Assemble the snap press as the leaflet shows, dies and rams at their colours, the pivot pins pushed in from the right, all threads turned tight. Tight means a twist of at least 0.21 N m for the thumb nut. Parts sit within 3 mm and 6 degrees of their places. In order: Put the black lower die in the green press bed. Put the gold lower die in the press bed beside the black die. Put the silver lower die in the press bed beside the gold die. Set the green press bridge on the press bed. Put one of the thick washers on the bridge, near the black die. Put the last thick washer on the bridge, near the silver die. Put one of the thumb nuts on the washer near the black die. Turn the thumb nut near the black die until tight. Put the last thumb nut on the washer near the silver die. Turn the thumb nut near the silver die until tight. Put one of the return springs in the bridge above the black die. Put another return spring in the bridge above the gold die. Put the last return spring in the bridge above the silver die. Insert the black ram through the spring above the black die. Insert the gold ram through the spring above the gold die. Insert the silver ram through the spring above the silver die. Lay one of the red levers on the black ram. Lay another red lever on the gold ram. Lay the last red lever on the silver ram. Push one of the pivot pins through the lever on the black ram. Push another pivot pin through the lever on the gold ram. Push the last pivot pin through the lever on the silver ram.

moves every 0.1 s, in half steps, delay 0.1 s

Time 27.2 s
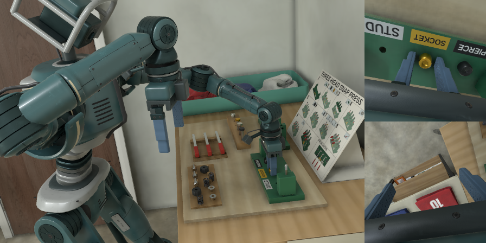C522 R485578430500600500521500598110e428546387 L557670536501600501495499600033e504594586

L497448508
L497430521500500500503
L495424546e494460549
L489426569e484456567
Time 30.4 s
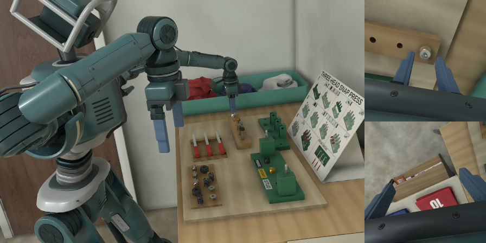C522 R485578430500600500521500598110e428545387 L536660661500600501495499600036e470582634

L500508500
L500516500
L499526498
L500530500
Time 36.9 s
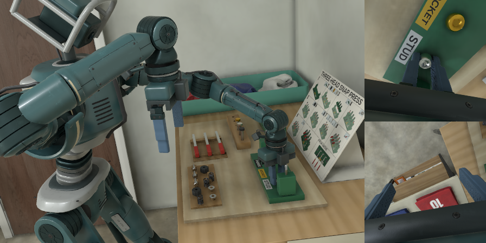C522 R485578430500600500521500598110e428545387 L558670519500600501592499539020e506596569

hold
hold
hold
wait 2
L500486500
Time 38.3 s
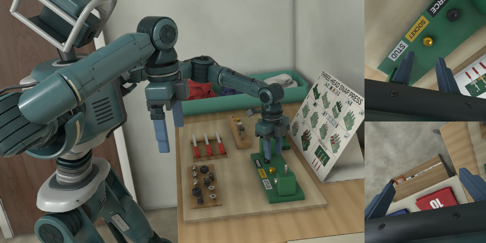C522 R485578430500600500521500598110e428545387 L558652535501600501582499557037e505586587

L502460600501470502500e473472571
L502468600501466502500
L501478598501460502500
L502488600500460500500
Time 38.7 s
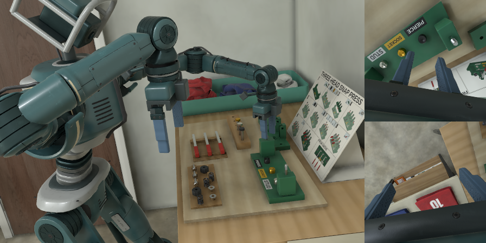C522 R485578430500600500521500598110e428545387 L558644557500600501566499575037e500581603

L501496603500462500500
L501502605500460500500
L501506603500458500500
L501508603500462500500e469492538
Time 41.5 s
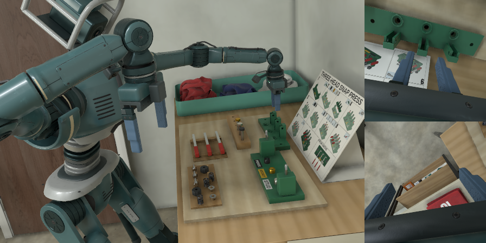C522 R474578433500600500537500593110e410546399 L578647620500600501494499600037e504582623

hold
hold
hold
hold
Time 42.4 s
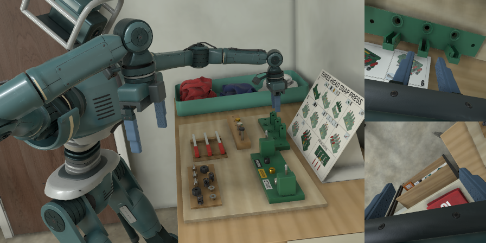C522 R474578433500600500537500593110e411546399 L578649620500600501494499600037e504583623

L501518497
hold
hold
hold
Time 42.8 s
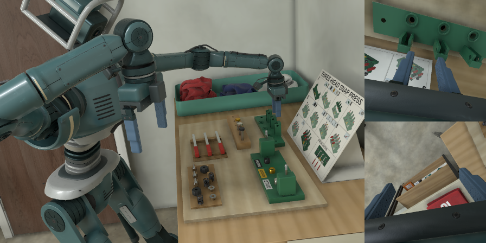C522 R474578433500600500537500593110e411546399 L578653619500600501494499600037e505585621

hold
L497496508
L491490519500502500500
L485486535
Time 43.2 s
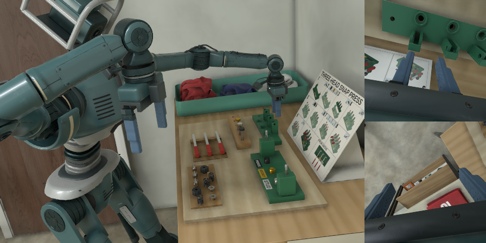C522 R474578433500600500537500593110e411546399 L578653620500600501494499600037e504584622

L481488546
L485502535
L493516514
L499516503
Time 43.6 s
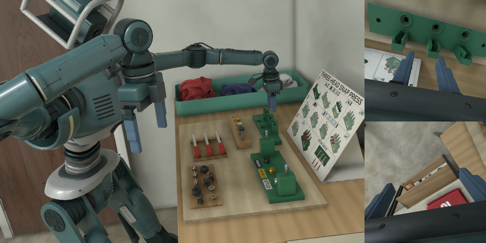C522 R473578433500600500537500593110e411546399 L575651628500600501494499600037e501583626

hold
hold
hold
L497492508
L493488514
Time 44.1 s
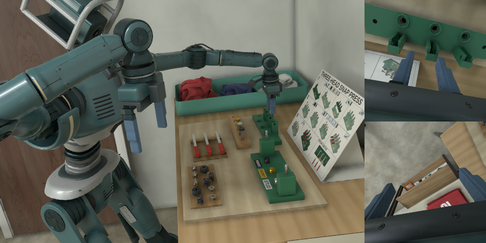C522 R474578433500600500537500593110e411546399 L575653628500600501494499600037e501584627

L492498517
L494510511
L496510506
hold
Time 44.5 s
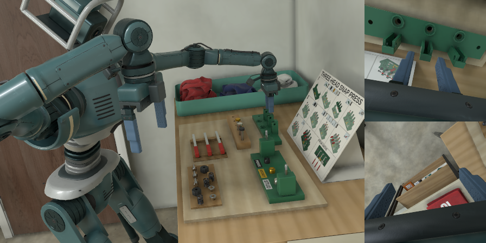C522 R473578433500600500537500593110e411546399 L573652631500600501495499600037e500584628

hold
hold
L500510500
L500524500
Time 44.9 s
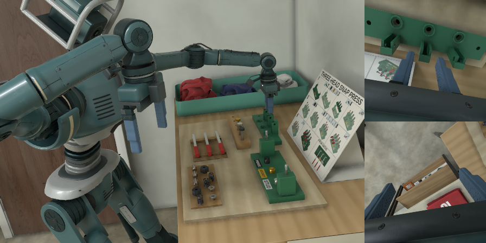C522 R474578433500600500537500593110e411546399 L573653631500600501494499600037e499584628

L500538500
L501548502
L500552500
L500548500
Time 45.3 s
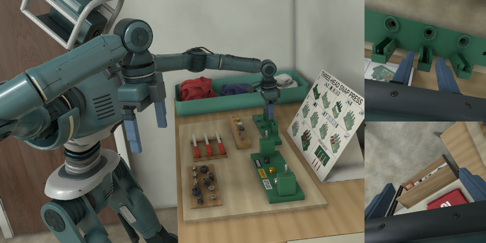C522 R474578433500600500537500593110e411546399 L573663631500600501495499600037e501588625

L500538500
L500526500
L500514500
hold
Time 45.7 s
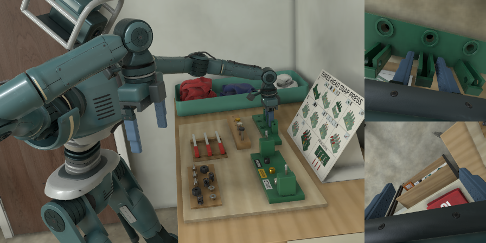C522 R474578433500600500537500593110e411546399 L573669631500600501495499600037e502591623

L500500500
L500500500500500500462
hold
hold
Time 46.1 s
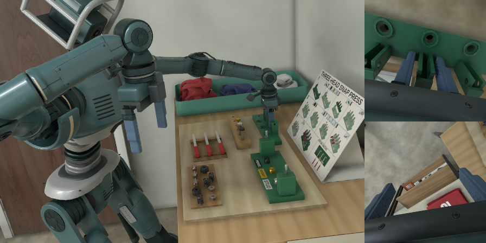C522 R474578433500600500537500593110e411546399 L573669631500600501495499600030e502591623

hold
hold
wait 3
L500486500
L501470497
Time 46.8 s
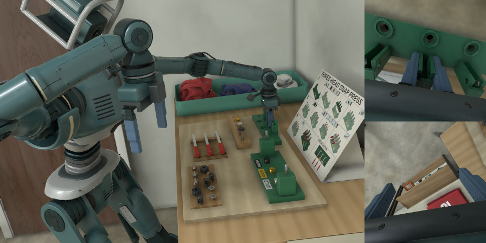C522 R474578433500600500537500593110e411546399 L573669631500600501495499600021e502591623

L501438488e492464521
L497412473
L494398452
L493400435
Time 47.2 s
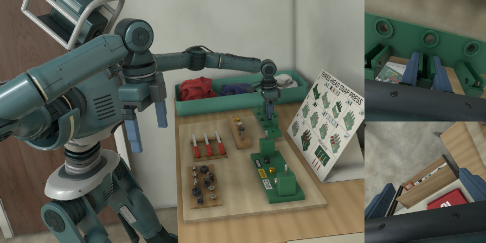C522 R474578433500600500537500593110e411546399 L573654626500600502494498600021e499584628

L493410422498502501500
L492420416
L492430405
L490442397
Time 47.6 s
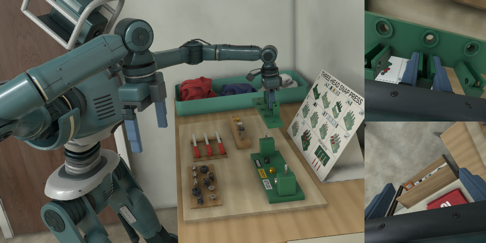C522 R474578433500600500537500593110e411546399 L571640611500600502495498600021e499580630

L491460392
L489474389e527494468
L488480387e529496463
L489480389e531494457
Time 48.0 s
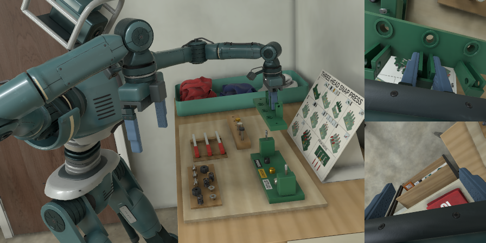C522 R474578433500600500537500593110e411546399 L569633585500600501494499600021e504578623

L489480389e531496453
L489480389e532498446
L489482389e534500439
L488482387498502501500e535494431
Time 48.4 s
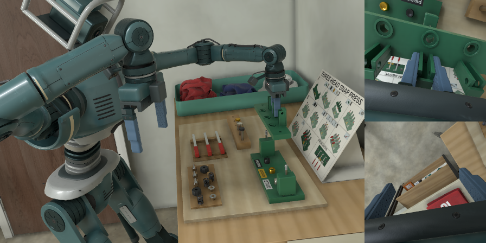C522 R474578433500600500537500593110e411545399 L567630562501600501495499600021e511578611

L490484390e531496429
L490486397e527496429
L491504418e519502441
L494520448e512506459
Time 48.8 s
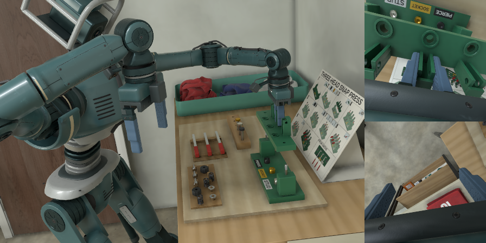C522 R474578433500600500537500593110e411546399 L566629542500600501495499600021e516578600

L496528476
L498524490
L499512498
hold
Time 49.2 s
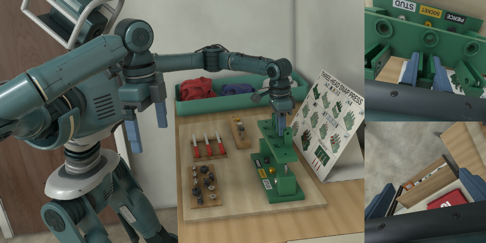C522 R474579433500600500537500593110e411546399 L565636537501600501495499600021e517580594

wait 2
L498492501501500502500
hold
L497500499
L497506499500500500500
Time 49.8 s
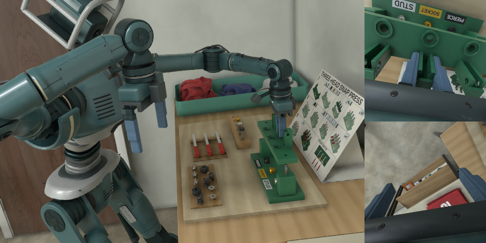C522 R474578433500600500537500593110e411546399 L565636537500600501495499600021e517580594

L497510499
L498508501
L498510501
L498510501
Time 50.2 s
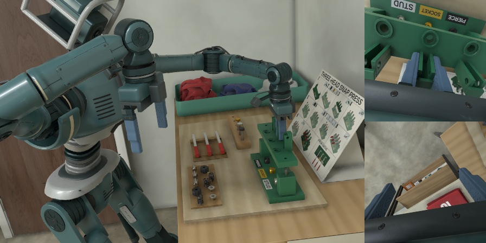C522 R474579433500600500537500593110e411546399 L565639537500600501495499600021e517582594

L499512498
L499512498
L498510501
L498504501
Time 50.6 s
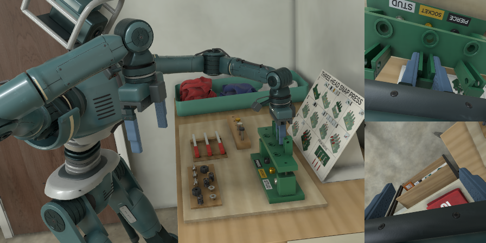C522 R474579433500600500537500593110e411546399 L565643536501600501495499600021e517584594

hold
hold
hold
hold
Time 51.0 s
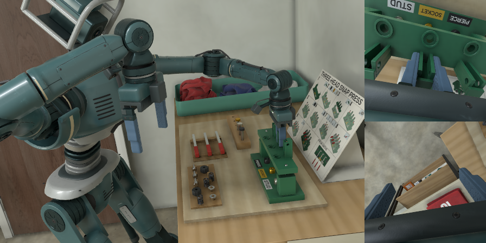C522 R474579433500600500537500593110e411546399 L565644537500600501495499600021e517584594

hold
hold
L497492499
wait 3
L498502501
L498510501
L498514501
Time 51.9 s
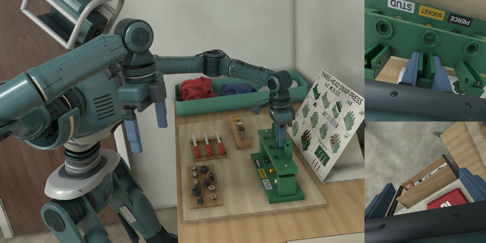C522 R474579433500600500537500593110e411546399 L565646537501600501495499600021e517585594

L500510500
hold
L498496501
L498494501
hold
